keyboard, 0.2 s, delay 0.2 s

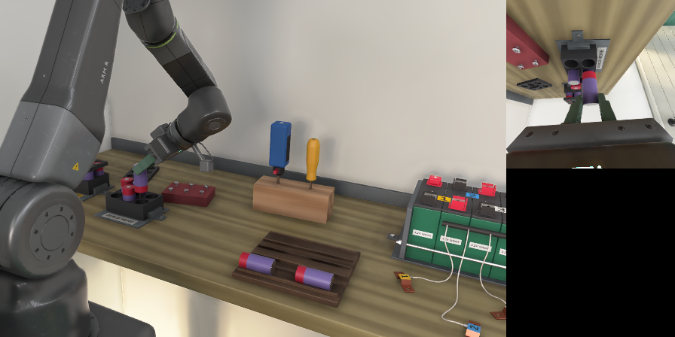R -239 346 970, -71 66 27, -36 0 -93, 29. Base. Camera 477, 1 33 94, 100 -4 0

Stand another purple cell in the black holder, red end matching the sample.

> a1 f14 x29
